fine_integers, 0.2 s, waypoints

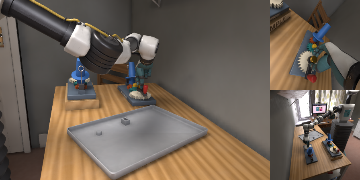R 476 -596 84, 2 -4 -100, 99 14 1, 31, tips 14 24 124, 23 71 125, 6 70 125, -10 40 66, -22 39 59. Base. Camera -493 -558 354, 96 -1 -29, 0 -100 4
47576,-59607,8359,20353,23461,-255,3142,1446,2393,12410,2332,7054,12505,637,7016,12494,-979,4033,6572,-2160,3938,5930,0,0,0

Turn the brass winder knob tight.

47547,-59731,8348,20359,23466,-255,3171,1457,2370,12413,2329,7062,12503,639,7023,12490,-979,4035,6587,-2121,3938,5863,-11,-25,1
